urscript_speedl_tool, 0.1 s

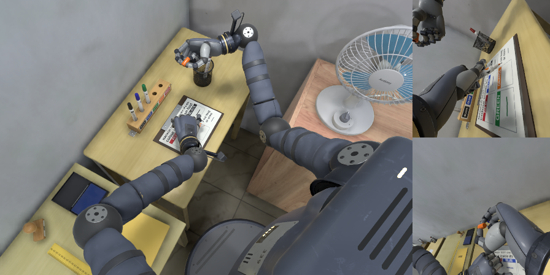R -48 620 532, -53 17 -83, -83 7 55, 2, tips 19 34 107, 18 57 109, 7 45 63, -10 43 56, -22 42 51. L -58 841 444, -40 83 38, -12 37 -92, 0, tips 61 -95 82, 22 -44 67, 4 -47 63, -13 -44 55, -29 -45 53. Base. Camera 869, 3 90 44, 100 -4 0

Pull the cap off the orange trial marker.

speedl(in_tool([0.000, 0.000, 0.000, 0.00, 0.00, 0.00]), a=5) # right
rq_move(255) # right
set_thumb([0.000, 0.000, 0.000]) # right
set_index([0.000, 0.000, 0.000]) # right
set_middle([0.000, 0.000, 0.000]) # right
set_ring([0.000, 0.000, 0.000]) # right
set_little([0.000, 0.000, 0.000]) # right
speedl(in_tool([0.012, 0.011, 0.024, -0.08, -0.02, 0.05]), a=5) # left
rq_move(255) # left
set_thumb([0.000, 0.000, 0.000]) # left
set_index([0.000, 0.000, 0.000]) # left
set_middle([0.000, 0.000, 0.000]) # left
set_ring([0.000, 0.000, 0.000]) # left
set_little([0.000, 0.000, 0.000]) # left
set_base([0.000, 0.000, 0.00])
